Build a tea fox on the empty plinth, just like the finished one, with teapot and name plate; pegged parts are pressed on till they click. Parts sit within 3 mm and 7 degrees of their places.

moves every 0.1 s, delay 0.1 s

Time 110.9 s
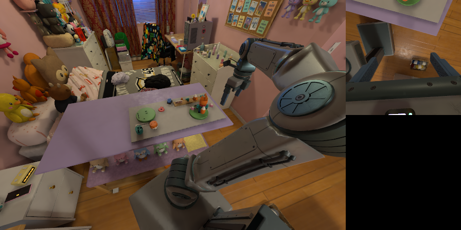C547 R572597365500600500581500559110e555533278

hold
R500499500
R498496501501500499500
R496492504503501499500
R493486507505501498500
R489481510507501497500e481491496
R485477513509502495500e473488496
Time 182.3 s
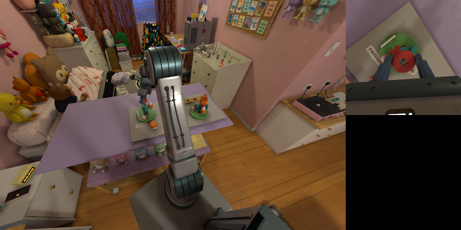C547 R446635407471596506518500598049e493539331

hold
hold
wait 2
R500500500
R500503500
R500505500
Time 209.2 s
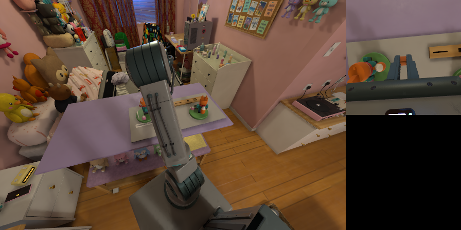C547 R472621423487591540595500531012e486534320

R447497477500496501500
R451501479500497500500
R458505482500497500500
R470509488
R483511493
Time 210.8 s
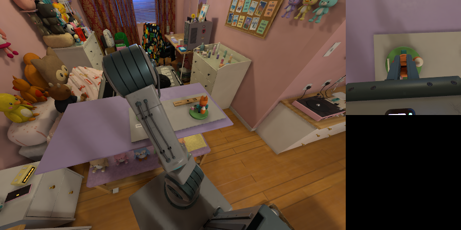C547 R445626411484590540593501536012e477534312

R500504500
R500504500
R500505500
R500508500
R500509500
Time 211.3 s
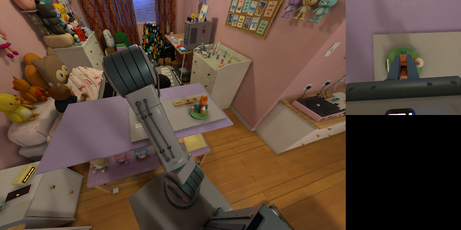C547 R445627411484590540593501536012e476534313

hold
hold
R500506500
R500503500499500499510
R500502500
R500499500
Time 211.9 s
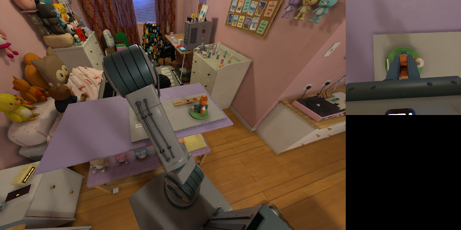C547 R445628411484590540593500536022e476534313

hold
hold
hold
R502490493498500500503
R506481484496500500540
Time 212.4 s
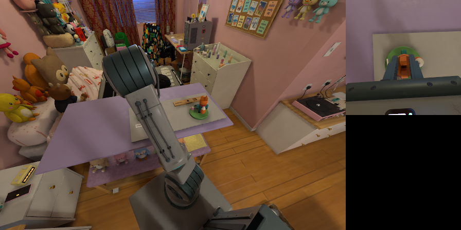C547 R445628411484590540593500536022e476534313

R511476470493499499540
R514477459490499498515
R514477456491500499500
R514478460494500499500
R511482469
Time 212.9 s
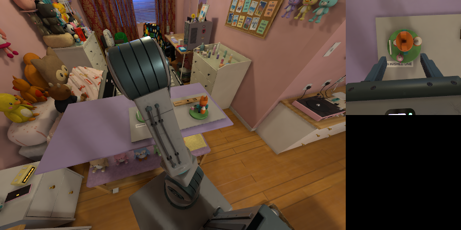C547 R450617395485595529593503537070e486528302

R507487480
R503493490
hold
hold
R500501500
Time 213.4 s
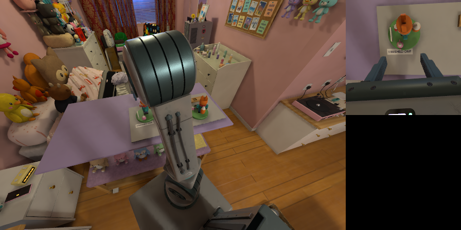C547 R454611385486595526593504537070e495524294

hold
hold
hold
hold
hold
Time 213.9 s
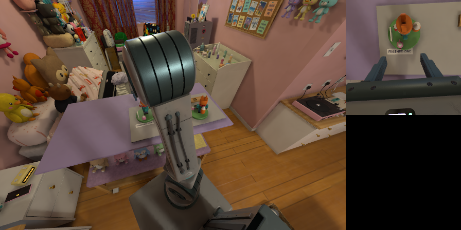C547 R454611385486596526593504537070e495524295

hold
hold
hold
hold
hold
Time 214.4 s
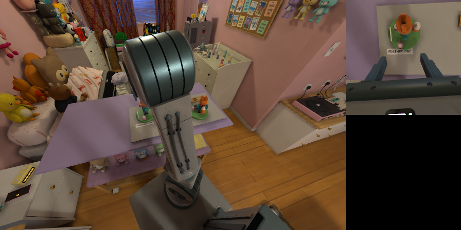C547 R454611385486596526593504537070e495524295

done
